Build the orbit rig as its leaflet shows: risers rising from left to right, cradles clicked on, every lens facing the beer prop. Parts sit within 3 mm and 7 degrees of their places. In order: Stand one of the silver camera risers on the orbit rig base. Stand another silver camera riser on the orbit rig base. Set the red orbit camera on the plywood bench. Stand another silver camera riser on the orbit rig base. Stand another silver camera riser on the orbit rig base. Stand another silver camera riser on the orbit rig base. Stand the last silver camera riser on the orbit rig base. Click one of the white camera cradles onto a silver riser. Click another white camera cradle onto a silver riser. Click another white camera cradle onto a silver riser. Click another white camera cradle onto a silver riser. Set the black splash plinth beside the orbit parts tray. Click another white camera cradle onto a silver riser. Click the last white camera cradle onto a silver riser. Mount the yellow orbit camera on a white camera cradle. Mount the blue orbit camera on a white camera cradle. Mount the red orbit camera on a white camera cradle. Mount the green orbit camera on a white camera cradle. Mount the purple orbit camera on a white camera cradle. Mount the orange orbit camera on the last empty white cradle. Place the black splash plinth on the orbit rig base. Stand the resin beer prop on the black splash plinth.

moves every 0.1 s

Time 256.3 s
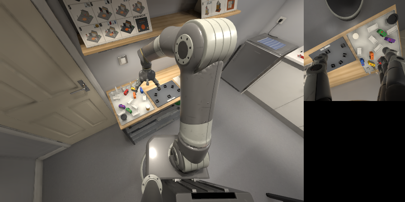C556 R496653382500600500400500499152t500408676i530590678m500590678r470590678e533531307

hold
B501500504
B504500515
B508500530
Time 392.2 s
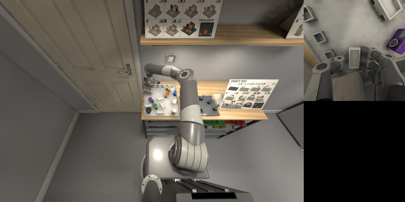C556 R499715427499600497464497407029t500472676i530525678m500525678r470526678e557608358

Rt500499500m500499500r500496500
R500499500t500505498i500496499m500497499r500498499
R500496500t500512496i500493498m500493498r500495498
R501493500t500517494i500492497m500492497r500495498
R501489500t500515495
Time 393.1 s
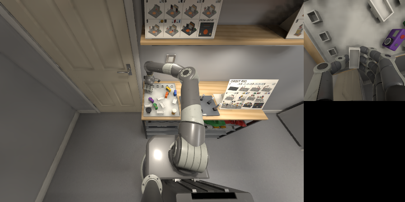C556 R499709427499600497464497407026t500474675i530523678m500524678r470525678e558604357

hold
hold
hold
hold
R509493494500498500500t500512496i500493498m500493498e514496497
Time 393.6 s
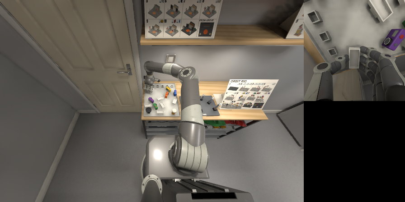C556 R500709427499600497465497407026t500474675i530523678m500523678r470524678e558604357

R519487487500494500500
R533485478500487501500
R543488470499481500500r500495499
R547490467499476500500
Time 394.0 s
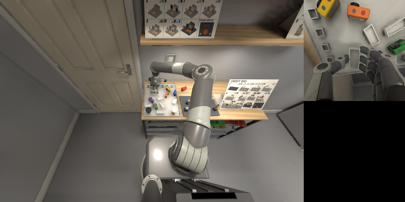C556 R515703416500600497487497401026t500474675i530523678m500523678r470525678e574596352

R547492467499471500500e551491476
R546493467499468500500e550497474
R546493468499466500500e547499472
R546493468499464499500e545500469
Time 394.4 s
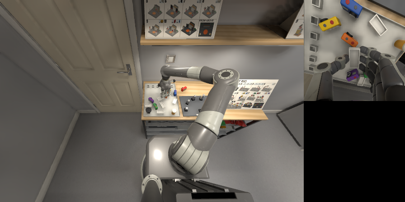C556 R536700402501600498537497407026t500474675i530523678m500523678r470525678e597593340

R546494467498464499500e543504467
R546494468498465499500e541505464
R546494468499465500500e539504460
R546494468499466500500e538506456
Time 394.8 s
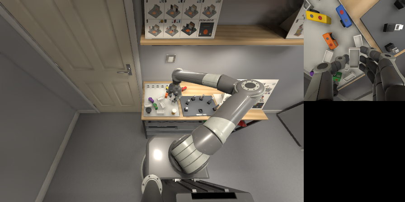C556 R557697387503600498580496440026t500474675i530523678m500523678r470525678e616594323

R547493467499468499500e536508453
R547494467499470499500e533509450
R547496467499473499500e529510448
R542500470499479500500e523511451
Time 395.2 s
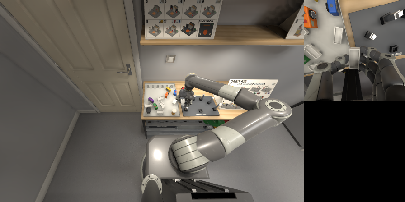C556 R578695373505600500598496480026t500474675i530523678m500523678r470525678e631599300

R536504476499485500500e517511459
R524510484499491499500
R512512491500496499500
R504508497
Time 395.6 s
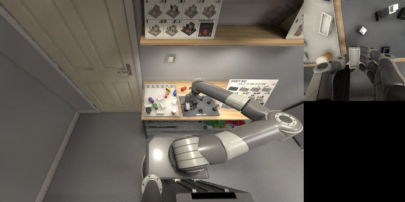C556 R587699367504600501600496492026t500474675i530523678m500523678r470525678e637604287

hold
R500500500
hold
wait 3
R500501500499500500500
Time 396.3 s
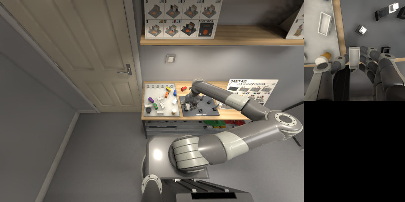C556 R587699367505600501600495492026t500474675i530523678m500523678r470525678e637604287

R500503500
R500504501
R499503500
R499504500
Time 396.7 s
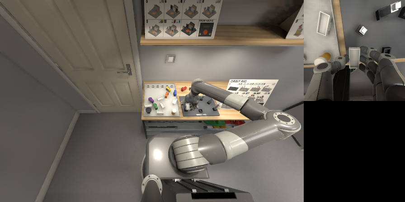C556 R587700367505600500600495492026t500474675i530523678m500523678r470525678e637605288

R499505500
hold
hold
hold
hold
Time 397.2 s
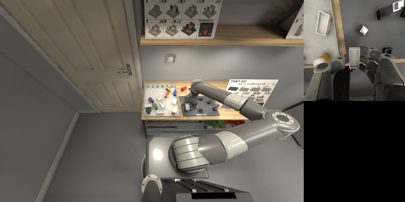C556 R587701367505600500600495492026t500474675i530523678m500523678r470525678e637606288

R500500500
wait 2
R500503500
R500505500e500505501
R500506500e500507501
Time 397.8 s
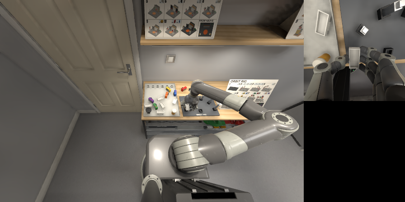C556 R587703367505600500600495492026t500474675i530523678m500523678r470525678e637607288

R500505500e500505501
R500504500e500503501
R500504500r500493498e500504501
hold
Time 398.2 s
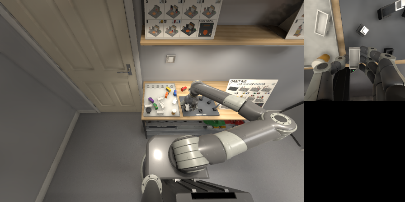C556 R587704367505600500600495492026t500475675i530523678m500524678r470525678e637608288

hold
R500500500
R500496500
R500493500
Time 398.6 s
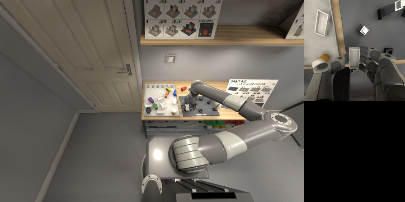C556 R587703367505600500600495492026t500474675i530523678m500524678r470525678e637607288

R500491500
R500493499
hold
R500503500
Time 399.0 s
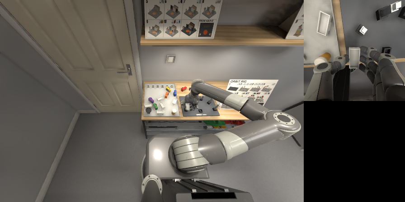C556 R587700367505600500600495492026t500474675i530523678m500524678r470525678e637605288

R500507500
R500508500e499508503
R500507500e500507501
R500505500e500505501
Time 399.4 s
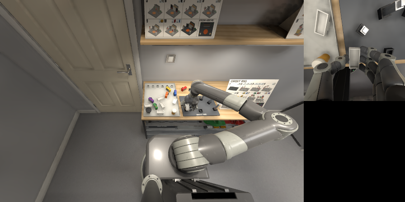C556 R587703367505600500600495492026t500474675i530523678m500524678r470525678e637607288

R500504500e500504501
R500504500
R500504500
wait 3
Rt500506498i500496499m500496499r500497499
Rt500499500i500499500m500499500r500499500
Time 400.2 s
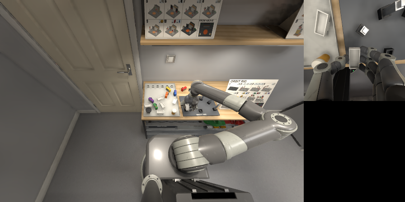C556 R587703367505600500600495492026t500474675i530523678m500524678r470525678e637608288

Rt500498500i500502500m500502500r500502500
Rt500497500i500503500m500503500r500503500
Rt500497500i500504500m500504500r500504500
Rt500494500i500508500m500507500r500506500
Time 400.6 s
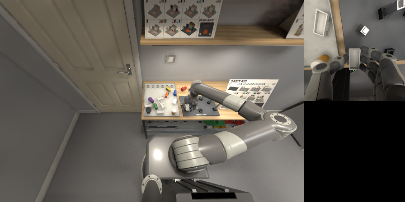C556 R587704367505600500600495492033t500471675i530526678m500527678r470528678e637608288

hold
Ri500505500
hold
hold
R499494500
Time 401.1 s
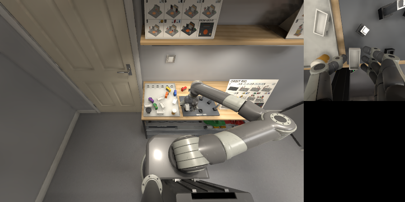C556 R587704367505600500600495492043t500466675i530532678m500532678r470532678e637608288

R499484500
R494476501e497483502
R486474504500498500500e496485507
R476480507500495501500t500501500i500499500m500499500e494488514
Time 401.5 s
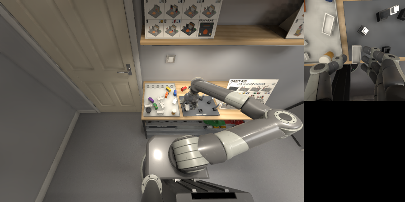C556 R584695368505600500600495493043t500466675i530532678m500532678r470532678e636602289

R466490509499493502500t500505499i500496499m500497499r500497499e492496523
R458498512499489503500t500501500i500498500m500499500r500499500e491505529
R452504514500485504500t500506499i500496499m500496499r500497500e489512533
R449507513500483504500t500500501i500499500m500500501r500501500e486515536
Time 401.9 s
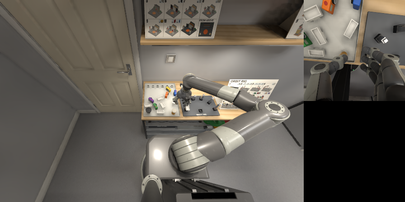C556 R566693372501600500599499510038t500469675i530530678m500530678r470531678e631603302

R448507513499483505500t500505500i500497500m500497500r500498500e484519537
R448506514499484505500t500498501i500501501m500500501r500499501e481518537
R450507514499485504500e479517536
R454510512499488504500m500501500e478517533
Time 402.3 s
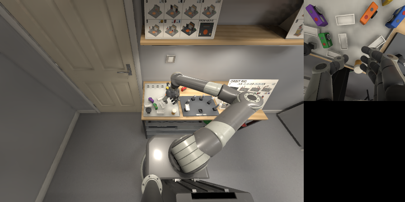C556 R543697378495600497594506535036t500470676i530529678m500529678r470530678e622611319

R462514510500491503500i500501500e479517527
R475516506500495502500e486517517
R487514503e493514509
R496510501e498507503
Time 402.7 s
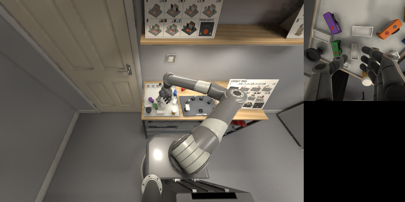C556 R530702381492600495590509543038t500469676i530530678m500530678r470529679e615616328

R499506500501500500500e500504501
Re501502499
hold
hold
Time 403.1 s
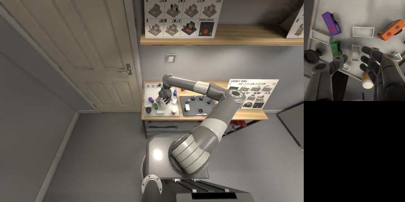C556 R530703382492600496590509543038t500469676i530530678m500530678r470529679e615617328

hold
R500507500
R501515500
R501520500e499516500
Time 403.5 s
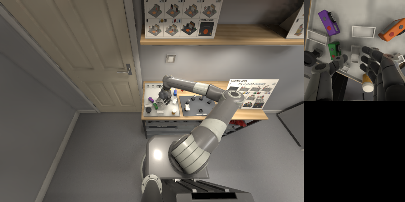C556 R530708382492600496590509543038t500469676i530530678m500530678r470529679e615619328

R500519499
R500516500
R500511500
R500506499
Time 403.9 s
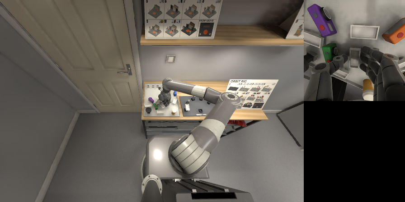C556 R530715381492600496590509543038t500469676i530530678m500530678r470529679e614625328

R500503500
hold
hold
Rt500504500i500495500m500496500r500495500
Rt500505500i500494500m500495500r500494500
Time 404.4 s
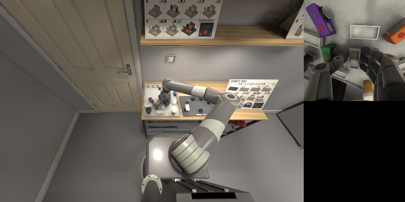C556 R530715382492600496590509543037t500469676i530529678m500529678r470529679e614625328

Rm500495500r500494500
Rt500505500i500495500m500495500r500496500
Rt500503499i500498499m500499499r500498499
Rt500510497i500495498m500496499r500495498
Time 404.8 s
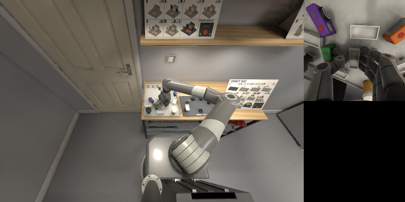C556 R530715382492600496590509543029t500472676i530524678m500525678r470524679e614625328

Rt500515494i500492497m500494498r500492497
R500497500t500514495i500493497
R500493500i500492497m500493498r500491497
R500490500e503495498
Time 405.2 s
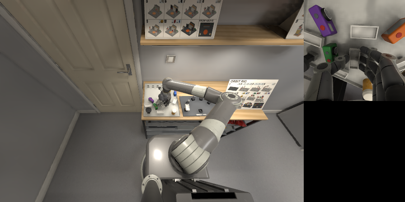C556 R530713382492600496590508543026t500474675i530524678m500524678r470524678e615624328

R500488499t500513496i500491498e503494498
R500489499e500494500
R500492501
R500496501
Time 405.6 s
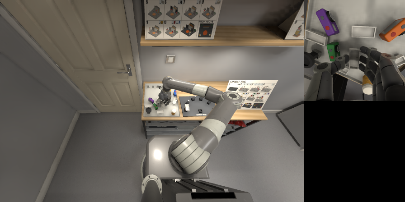C556 R530710382492600496590509543026t500474675i530524678m500524678r470523678e615623328

hold
hold
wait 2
R508490500500502500500
R519480501500505500500
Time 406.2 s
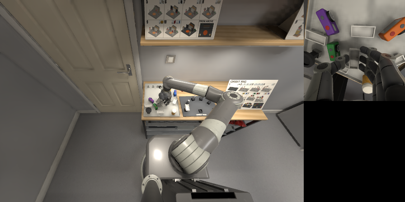C556 R532708381492600496591509542026t500474675i530524678m500524678r470523678e616621327

R534478502501512500500
R547481503500520500500e522483471
R554484504500526499500e523484466
R555487504500530499500e519482468
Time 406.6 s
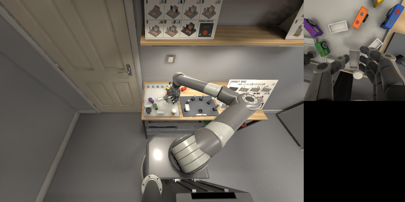C556 R551699383492600500599508514026t500474675i530524678m500524678r470523678e625611315

R554488504500532498500e515480471
R554488504500533498500e512480473
R554491504499531499500e509482476
R554491505499529499500e507484479
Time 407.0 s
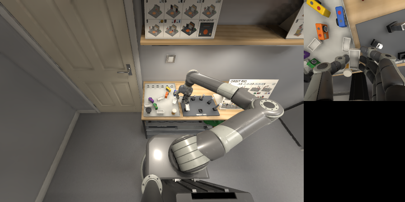C556 R575694385494600503594506465026t500474675i530524678m500524678r470523678e631603302

R550495504500523498500e506490482
R542501503500516498500
R528507502500509499500
R515510501500504500500
